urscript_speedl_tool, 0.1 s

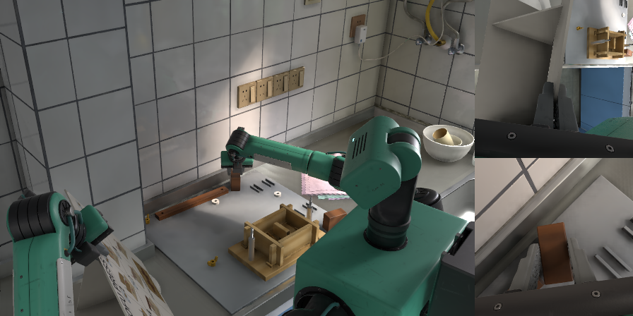R 3 975 1636, -5 84 53, 100 1 8, 33. L -246 618 743, 19 78 59, 76 -50 42, 3. Base. Camera 1048, 1 49 87, 100 -1 0

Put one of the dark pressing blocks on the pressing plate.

speedl(in_tool([0.024, 0.006, -0.081, 0.00, 0.00, 0.00]), a=5) # right
rq_move(254) # right
speedl(in_tool([0.003, -0.001, 0.002, 0.00, 0.00, 0.00]), a=5) # left
rq_move(254) # left
set_base([0.000, 0.000, 0.00])
